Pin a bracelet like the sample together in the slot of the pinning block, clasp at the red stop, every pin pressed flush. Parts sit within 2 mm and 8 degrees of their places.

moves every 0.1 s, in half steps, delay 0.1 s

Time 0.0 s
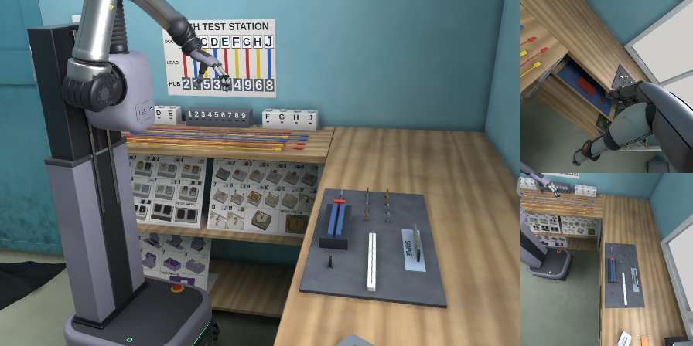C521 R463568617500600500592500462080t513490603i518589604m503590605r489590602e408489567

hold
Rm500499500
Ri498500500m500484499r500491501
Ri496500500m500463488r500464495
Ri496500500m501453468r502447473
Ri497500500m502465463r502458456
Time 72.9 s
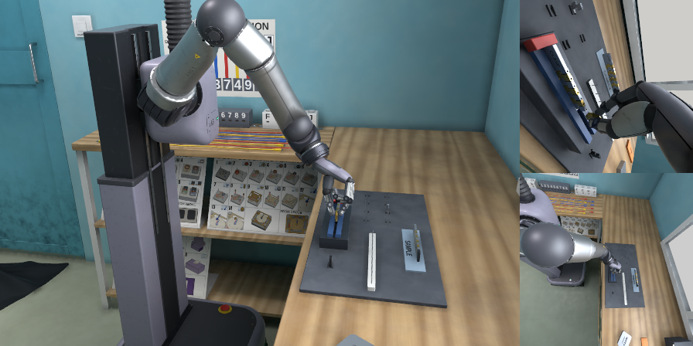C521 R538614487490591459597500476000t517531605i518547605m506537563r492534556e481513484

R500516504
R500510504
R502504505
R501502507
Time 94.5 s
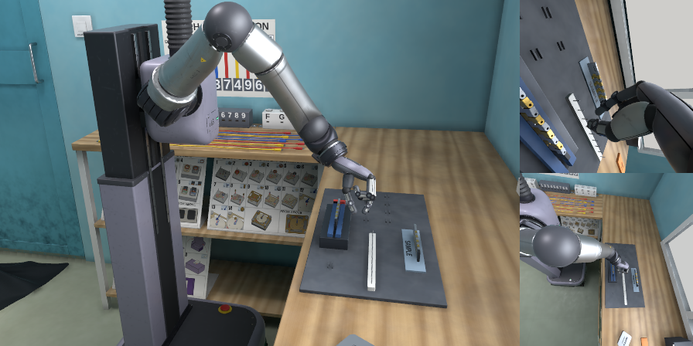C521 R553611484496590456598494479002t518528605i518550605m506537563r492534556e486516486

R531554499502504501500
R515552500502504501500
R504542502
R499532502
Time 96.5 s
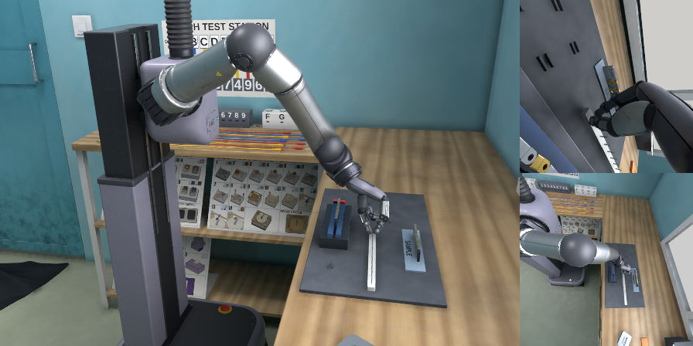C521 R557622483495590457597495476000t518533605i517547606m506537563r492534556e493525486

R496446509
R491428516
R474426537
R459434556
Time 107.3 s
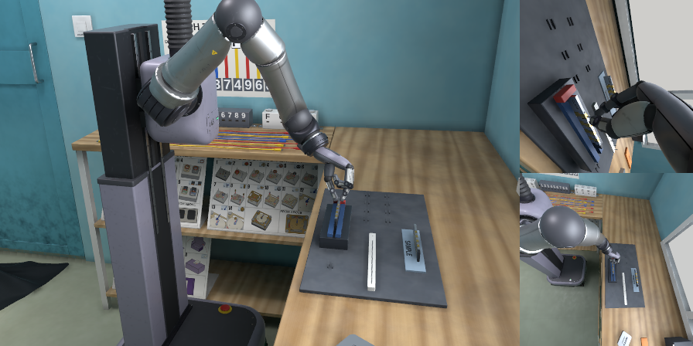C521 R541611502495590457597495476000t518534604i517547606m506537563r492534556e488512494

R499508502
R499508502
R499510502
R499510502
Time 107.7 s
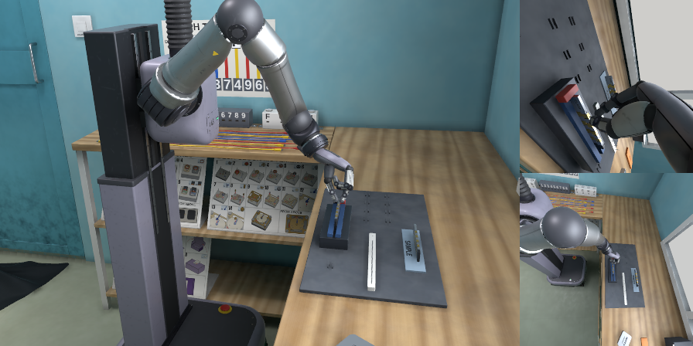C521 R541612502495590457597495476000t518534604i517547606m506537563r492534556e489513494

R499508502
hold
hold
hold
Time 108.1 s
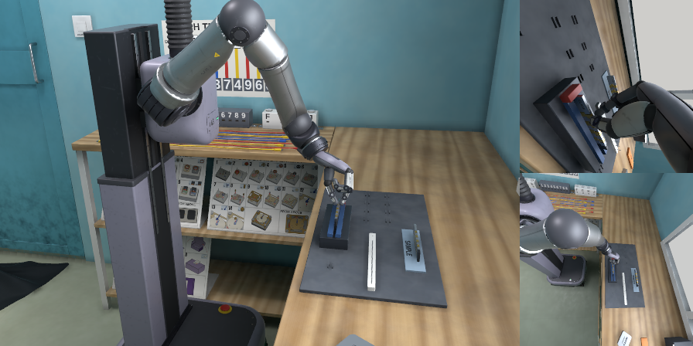C521 R541614502495590457597495476000t518534604i517547606m506537563r492534556e490514494

hold
Rt500494501i500503500
hold
hold
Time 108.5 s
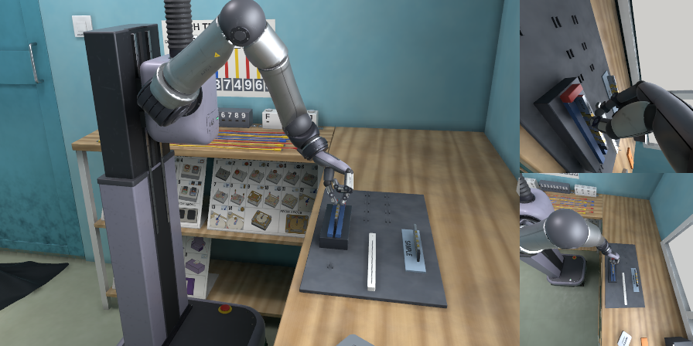C521 R541614502495590457597495476001t518530605i518549606m506537563r492534556e490514494

hold
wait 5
R500486500
R502474495
R512470473
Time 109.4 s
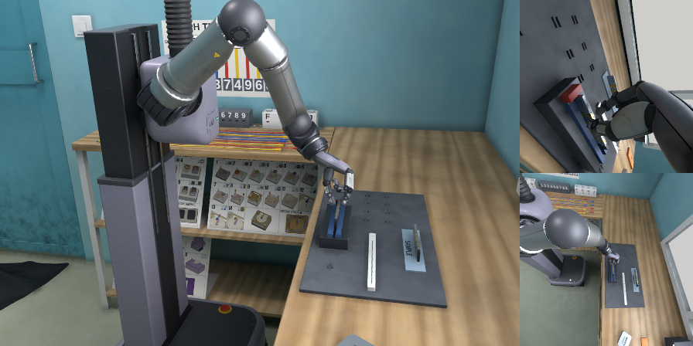C521 R541613502495590457597495477003t517528605i518550606m506537563r492534556e489513494

R522476446
R535484419501500498500
R543492401
R546496395
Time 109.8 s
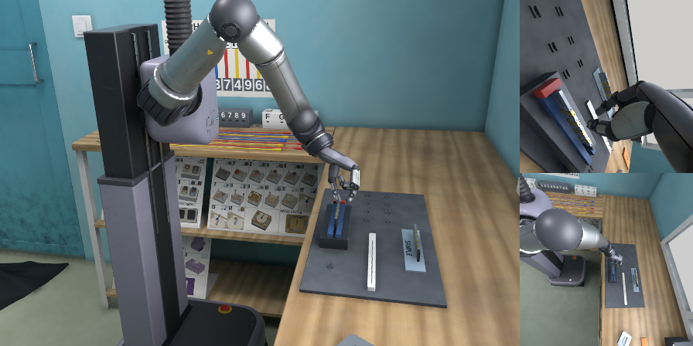C521 R545609493495590458597495477003t517528605i518550606m506537563r492534556e485512489

R544502399
R538514412
R529528427
R521542450
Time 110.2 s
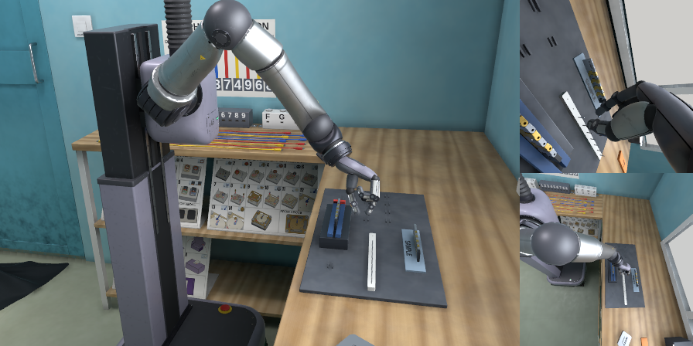C521 R552610478495591458597494476003t517528605i518550606m506537563r492534556e484516484

R512550468
R507550485
R502544496499500497500
R500534500
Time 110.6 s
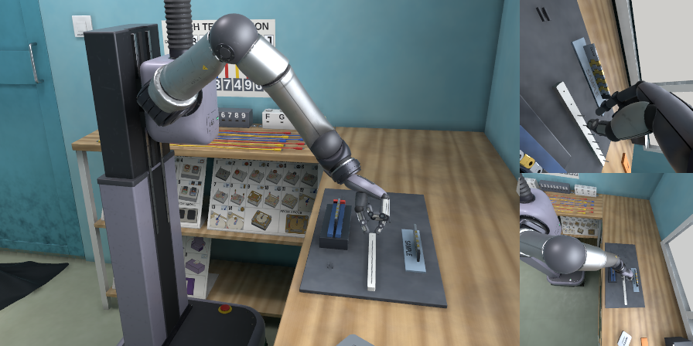C521 R554618472495591458597494476003t517528605i518550606m506537563r492534556e487522481

R499524502
R499514502
hold
hold
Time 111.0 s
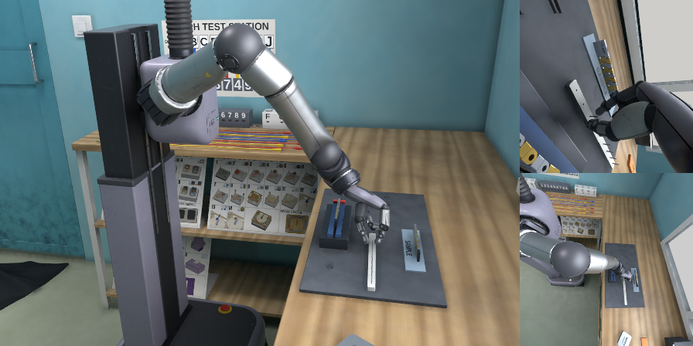C521 R554622472496591458597493476003t517528605i518550606m506537563r492534556e489525481

hold
hold
Rt500506499i500497499
hold
Ri500497500
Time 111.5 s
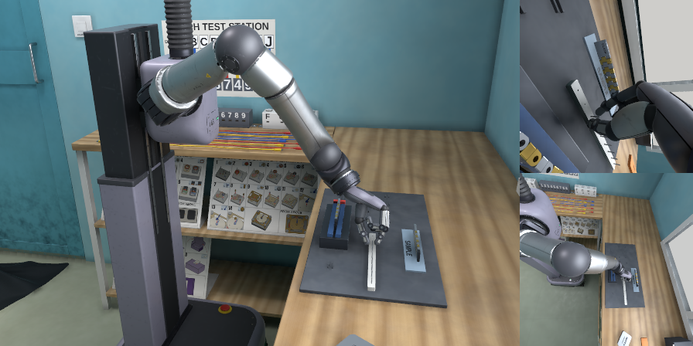C521 R554623472496591458597493477000t518532604i518548605m506537563r492534556e489525481

hold
hold
hold
hold
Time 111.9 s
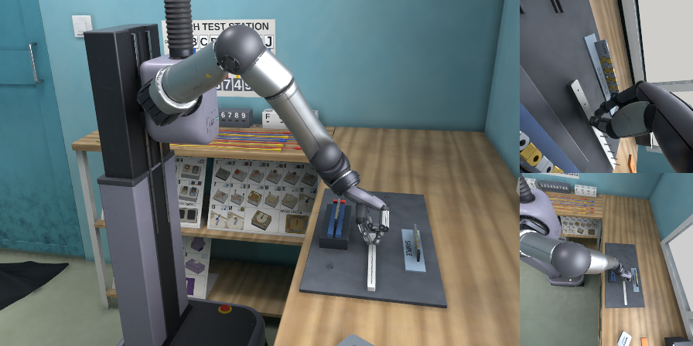C521 R554623472496591458597493477000t518533604i518547606m506537563r492534556e489525481

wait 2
R499484502
R498468504
R495442511
R490424522
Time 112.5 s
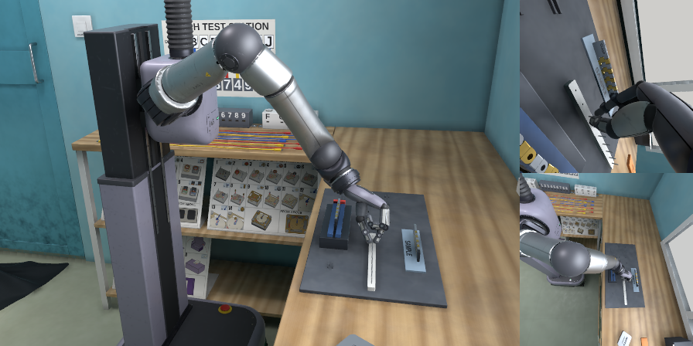C521 R554620472496591458597493477000t518533604i518547606m506537563r492534556e487522481

R477424551
R463436576
R453460593
R450478596
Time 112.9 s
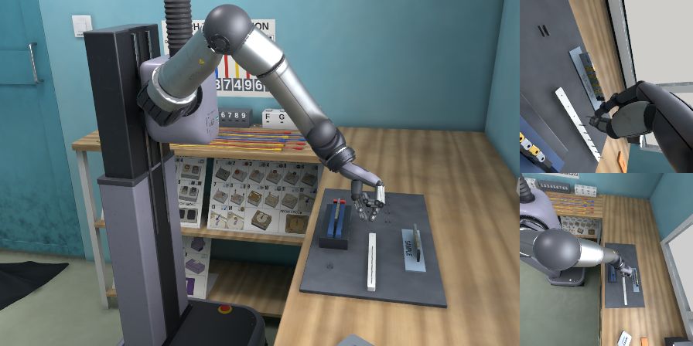C521 R550609480496591458597493477000t518533604i518547606m506537563r492534556e483513485

R455492589
R459500580
R465504567
R472506556
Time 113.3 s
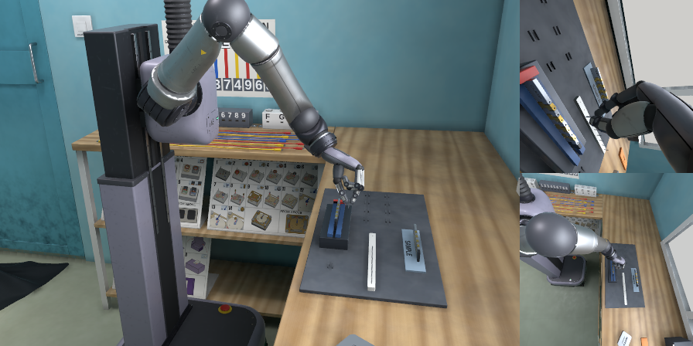C521 R543608494496590458597493477000t518533604i518547606m506537563r492534556e484510490

R481510537
R490512522
R495512511
hold
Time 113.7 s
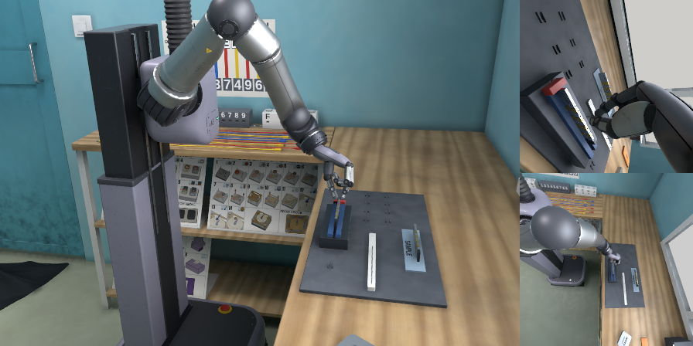C521 R540609500496590458597493477000t518533604i518547606m506537563r492534556e486511492

R499502502
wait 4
R500498500
hold
hold
R500500500
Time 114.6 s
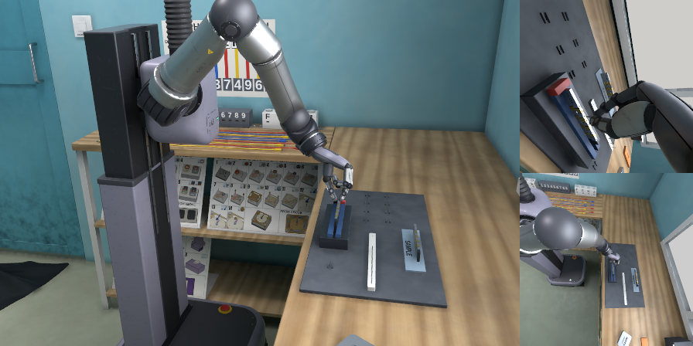C521 R540610500496590458597493477000t518533604i518547606m506537563r492534556e486511492

R502502501
hold
R501504503
hold
R499504502
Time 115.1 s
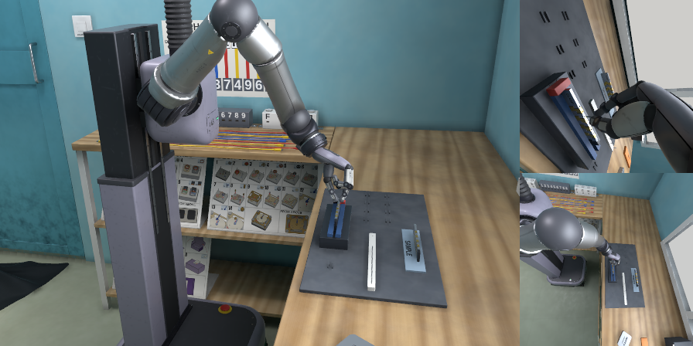C521 R541611500496591458597493477000t518533604i518547606m506537563r492534556e487511492

hold
hold
hold
hold
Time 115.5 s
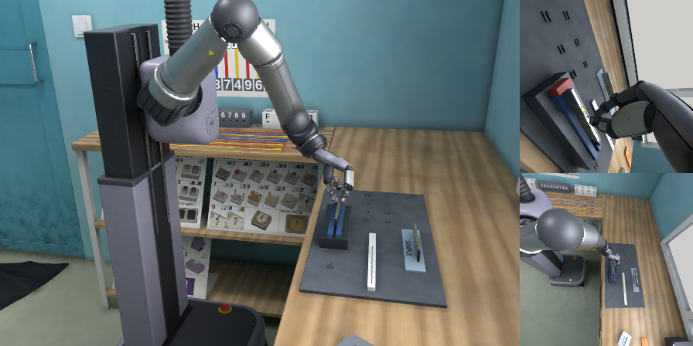C521 R541611500496590458597493477000t518533604i518547606m506537563r492534556e487512492

hold
R499494502
R500492500
R500492500
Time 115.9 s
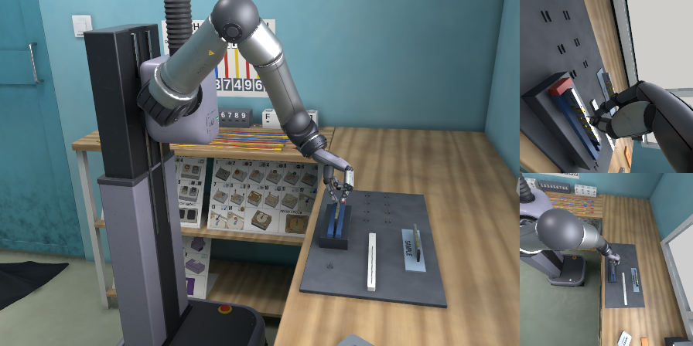C521 R541611500496590458597493477000t518533604i518547606m506537563r492534556e487511492

hold
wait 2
R500500504
R498502504
R498504504
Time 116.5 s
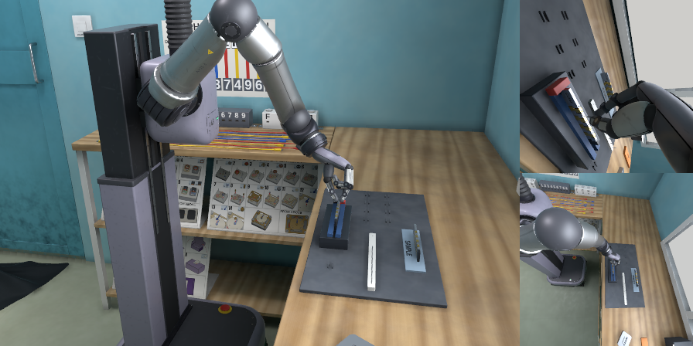C521 R541610499496591458597493477000t518533604i518547606m506537563r492534556e487511492

hold
R499504502
R499504502
hold
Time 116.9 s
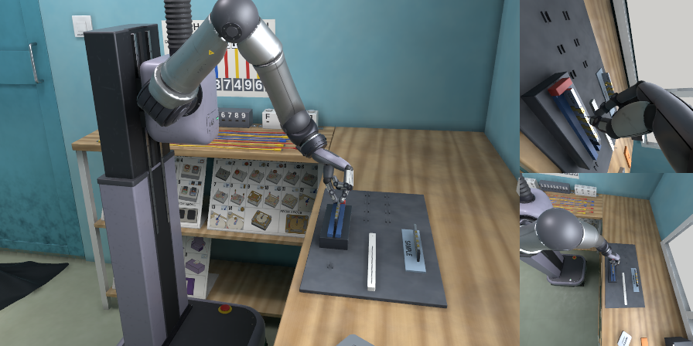C521 R540611500496591458597493477000t518533604i518547606m506537563r492534556e487512492

hold
hold
hold
hold
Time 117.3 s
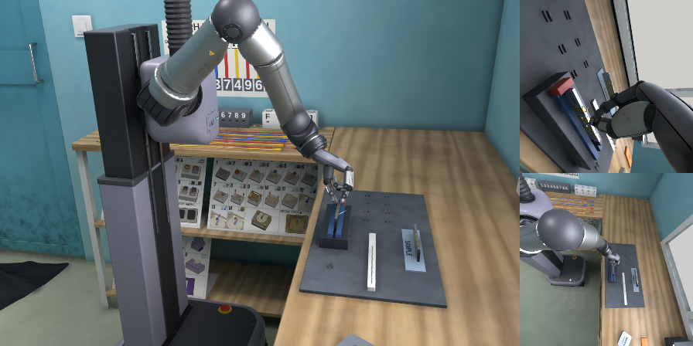C521 R540611500496590458597493477000t518533604i518547605m506537563r492534556e487512492

hold
Rt500494501i500503500
hold
Ri500503500
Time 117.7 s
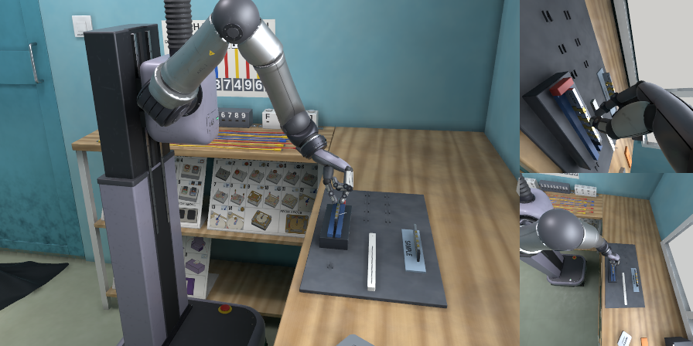C521 R540611500496590458597493477000t517530605i518548605m506537563r492534556e487512492

hold
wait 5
R501488498
R504480491
R514480465
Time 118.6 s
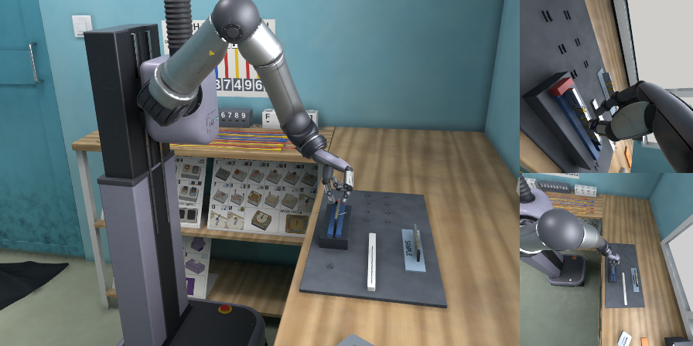C521 R541611499496590458597493477003t517528605i518550605m506537563r492534556e486511492

R524488438
R534494410e474512455
R539498395
R540500389
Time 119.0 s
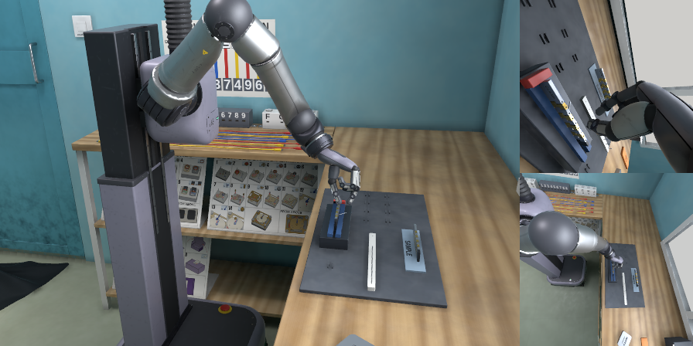C521 R545609489496591458597493476003t517528605i518550605m506537563r492534556e482512486

R537504394
R534514406
R529528421
R521540444
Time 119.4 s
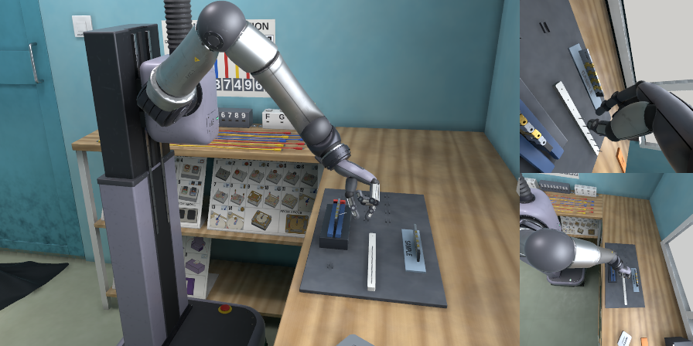C521 R551610472496591458597494477003t517528605i518550605m506537563r492534556e481516481

R511550466
R505550485
R502546495
R500536500
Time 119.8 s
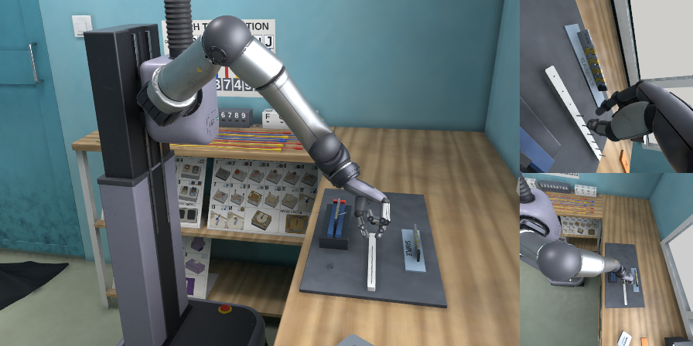C521 R553618466496591458597494477003t517528605i518550605m506537563r492534556e485523478

R499526502
hold
hold
R499500502
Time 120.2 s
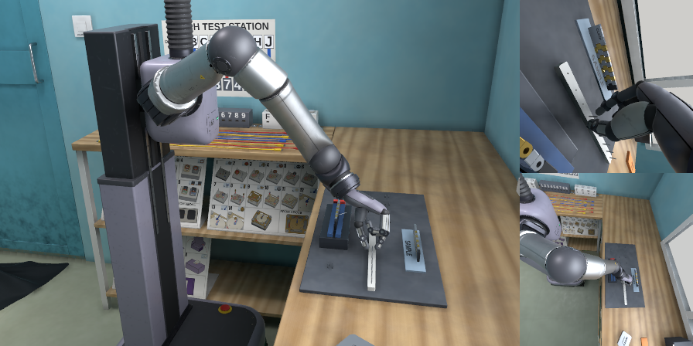C521 R553622466496591458597493476003t517528605i518550605m506537563r492534556e486525477

hold
hold
Rt500506499i500497500
hold
hold
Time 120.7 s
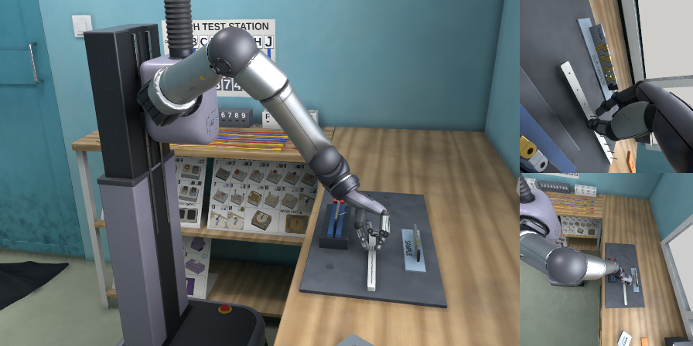C521 R553623466496591458597493477000t518532604i518548606m506537563r492534556e486525477

hold
hold
hold
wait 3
R499482502
